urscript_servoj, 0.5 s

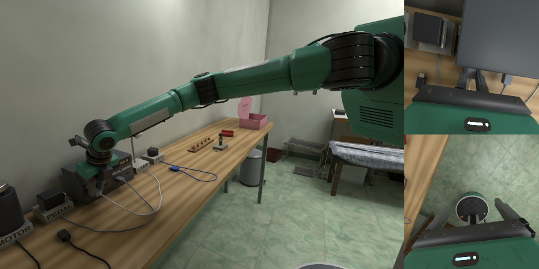R joints 94 30 -84 100 -85 98 -109, 571 -90 1109, 0 0 -100, 0 -100 0, 110. L joints 76 39 113 72 117 67 105, 289 901 851, 24 25 -94, 72 -69 0, 19. Torso joints 677. Base. Camera -332 711 1216, 92 -24 -30, -25 -97 0
servoj([1.6492, 0.5183, -1.4600, 1.7398, -1.4789, 1.7057, -1.9093]) # right
rq_move(0) # right
servoj([1.3319, 0.6784, 1.9746, 1.2537, 2.0355, 1.1613, 1.8337]) # left
rq_move(211) # left
set_torso([0.677])
set_base([0.000, 0.000, 0.0000])

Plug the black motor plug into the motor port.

servoj([1.3333, 0.6787, 1.9726, 1.2563, 2.0332, 1.1642, 1.8330]) # left
rq_move(163) # left
set_base([0.000, 0.000, 0.0005])
